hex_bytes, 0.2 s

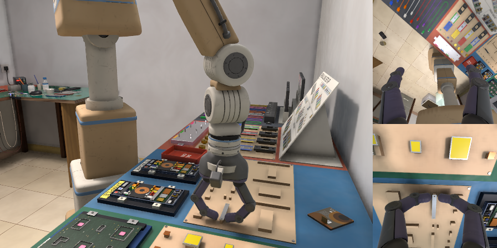R 69 337 520, -1 100 0, -95 -1 32, 12, tips 0 -15 130, 0 14 130. L 29 -142 1275, 0 100 0, 42 0 -91, 126, tips 0 75 146, 0 -74 147. Base. Camera 1145, 0 26 97, 100 0 0

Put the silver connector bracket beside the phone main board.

800800800800800800F4280083F7FF8007BC7FE800800800800800800000800800800800800800800800800
